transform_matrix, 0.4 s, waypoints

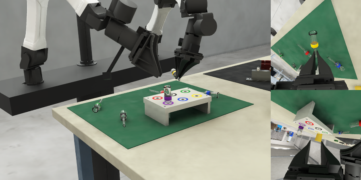R 529 -126 114, 78 39 -50, -53 83 -18, 34. L 448 56 53, -3 -36 -93, 52 79 -32, 6. Camera 1193 -773 359, -73 62 -30, 66 75 -5
right matrix: -0.345 -0.528 0.776 0.529 -0.402 0.830 0.387 -0.126 -0.848 -0.179 -0.498 0.114; gripper: 0.034
left matrix: -0.856 0.516 -0.025 0.448 0.489 0.793 -0.364 0.056 -0.168 -0.323 -0.931 0.053; gripper: 0.006

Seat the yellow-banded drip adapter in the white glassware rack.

right matrix: -0.101 -0.570 0.816 0.491 -0.497 0.739 0.455 -0.081 -0.862 -0.359 -0.358 0.116
left matrix: -0.954 0.284 -0.091 0.457 0.294 0.839 -0.459 0.059 -0.054 -0.465 -0.884 0.065; gripper: 0.002
